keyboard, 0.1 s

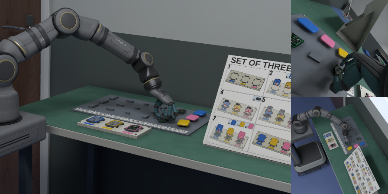R 96 498 1617, 0 100 0, 75 0 -66, 22, tips 14 15 91, 14 64 91, 5 37 62. Base. Camera 503, 1 25 97, 100 -6 0

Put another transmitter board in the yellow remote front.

> f1 s1 x7
